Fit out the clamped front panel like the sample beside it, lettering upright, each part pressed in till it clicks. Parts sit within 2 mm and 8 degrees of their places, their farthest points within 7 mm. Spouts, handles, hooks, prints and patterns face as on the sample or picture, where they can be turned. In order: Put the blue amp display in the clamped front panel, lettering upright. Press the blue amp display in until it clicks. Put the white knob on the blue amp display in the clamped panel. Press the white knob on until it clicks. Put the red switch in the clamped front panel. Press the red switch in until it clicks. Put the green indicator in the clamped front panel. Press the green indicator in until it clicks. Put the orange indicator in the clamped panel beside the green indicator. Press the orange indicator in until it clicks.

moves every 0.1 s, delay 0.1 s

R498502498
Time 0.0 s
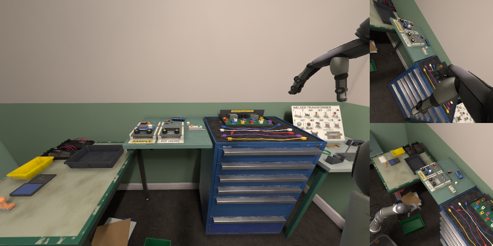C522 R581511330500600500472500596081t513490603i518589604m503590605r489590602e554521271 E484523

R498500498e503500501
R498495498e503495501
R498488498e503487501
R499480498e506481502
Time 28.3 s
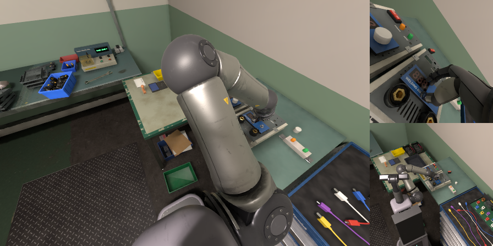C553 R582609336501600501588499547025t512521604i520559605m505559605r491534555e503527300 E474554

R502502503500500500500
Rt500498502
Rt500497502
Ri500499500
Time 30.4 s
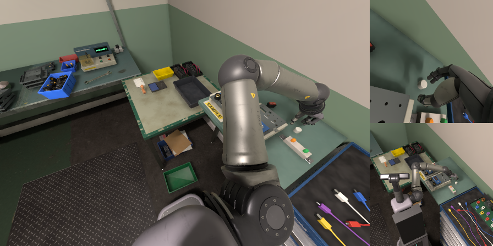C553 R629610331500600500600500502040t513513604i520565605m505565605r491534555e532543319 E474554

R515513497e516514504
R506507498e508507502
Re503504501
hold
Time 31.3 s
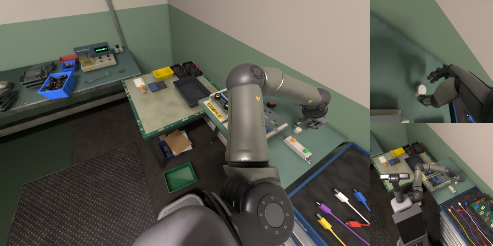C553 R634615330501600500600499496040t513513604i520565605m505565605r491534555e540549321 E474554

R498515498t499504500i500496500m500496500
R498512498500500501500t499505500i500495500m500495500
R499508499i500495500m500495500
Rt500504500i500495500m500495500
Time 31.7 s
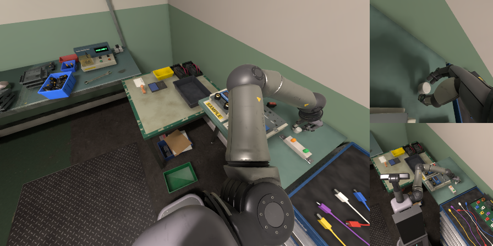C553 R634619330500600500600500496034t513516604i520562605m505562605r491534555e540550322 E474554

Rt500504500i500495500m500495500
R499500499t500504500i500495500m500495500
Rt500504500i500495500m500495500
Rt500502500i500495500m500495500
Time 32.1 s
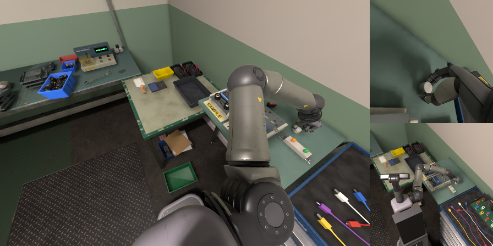C553 R634620330500600500600500496024t513520604i520556605m505556605r491534555e541550322 E474554

Rt500504499i500499499m500498499
Rt501512497i499496499m500496498r500500498
Rt502520494i499493497m500493496
Rt502520494i499491497m499491496r500500497
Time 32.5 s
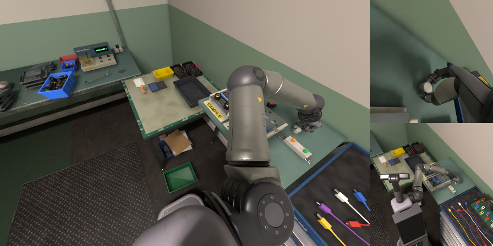C553 R634620330500600500600500496021t513521604i520554605m505554605r491534555e541550322 E474554

Rt502520494i499490497m499490496
R499497499i498490497r500500498
R499493499r500500498
R496485499r500500498
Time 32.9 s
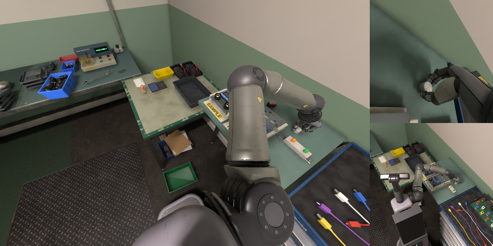C553 R634620330500600500600500496019t513523604i520554605m505554605r491534552e541550322 E474554

R492476499
R483468499r500501498
R472463498e467487496
R459463497e455487494
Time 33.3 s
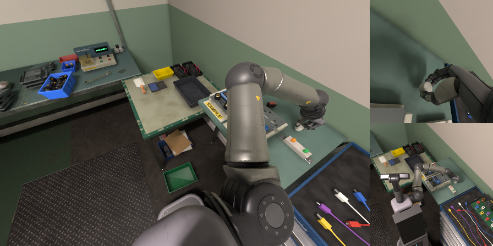C553 R632614330500600500600500496019t513522604i520554605m505554605r491534550e537547321 E474554

R448466496r500501498e445489491
R439472496e438494487
R434478495500500500500
R432485495
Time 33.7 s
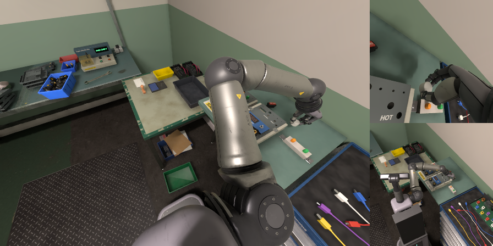C553 R617604329500600500600500496019t513522604i520554605m505554605r491536547e521544318 E474554

R432490495
R437495495
R446501496
R460505497e464514481
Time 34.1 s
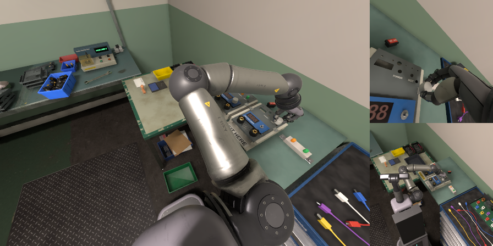C553 R594599328501600501600499496019t513522604i520554605m505554605r491536547e496546309 E474554

R474507497
R486506498
R493504499
Rt501519494m500491497
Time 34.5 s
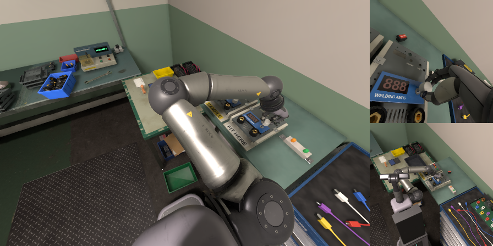C553 R586601327500600500600500496019t513522604i520554605m505554605r491536547e491548306 E474554

hold
hold
hold
hold
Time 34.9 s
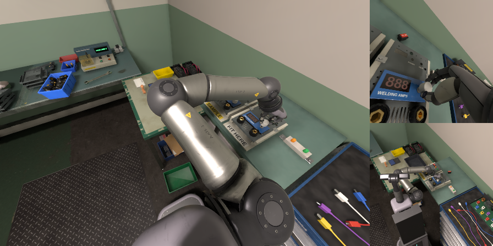C553 R585602327500600500600500496019t512522604i520554605m505554605r491536547e490549305 E474554

hold
R500500499
R500501498
R500502498
R499503498
R499504498
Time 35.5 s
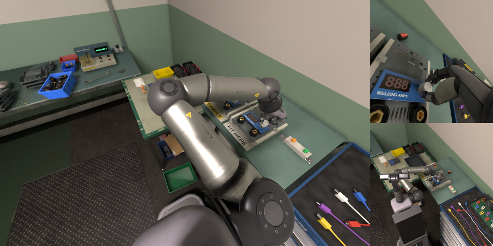C553 R585603327500600500600500496019t512522604i520554605m505554605r491536547e491549306 E474554

R499505498
R499506498
R499507499
R499507499
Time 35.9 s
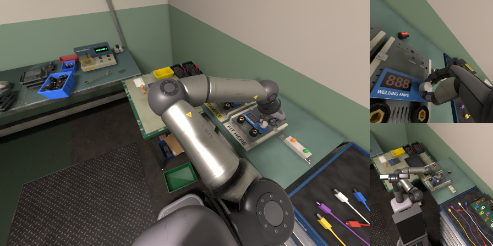C553 R585605327500600500600500496019t512523604i520554605m505554605r491536547e491549306 E474554

R499507499
R499506499
R499506499
R499507499499500500500
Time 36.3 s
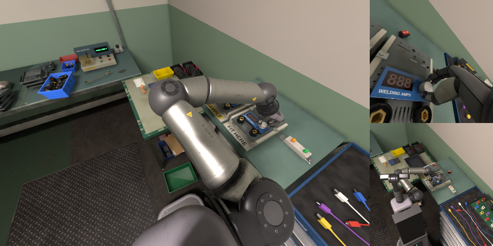C553 R585606327500600501600500496019t512522604i520554605m505554605r491536547e491550306 E474554

R500507499
hold
hold
Rt501514496i499492498m500494498
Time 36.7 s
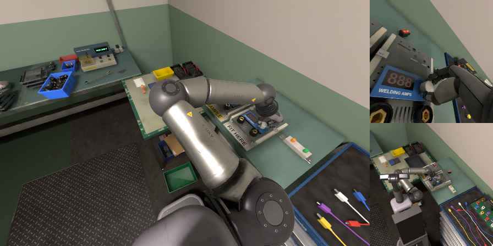C553 R586607327501600500600499496018t512523604i520554605m505552605r491536547e491550307 E474554

Rt500505499i500497499m500498499
R499502499t500499500i500501500m500501500
R499500500t500498500i500502500m500502500
R499497500t500497500i500503500m500504500
R499494500t500496500i500504500m500504500
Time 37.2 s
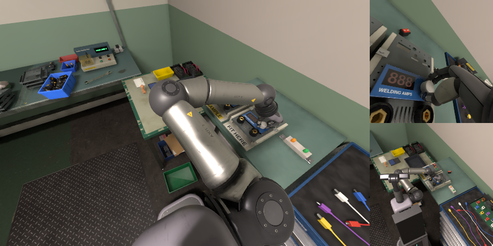C553 R585608327500600499600500496022t511521604i520556605m505554605r491536547e491550306 E474554

R499493499m500504500
R499492499t501499500i500503500m500504500r500499504
R499492499r500498505
R499491499r500498506
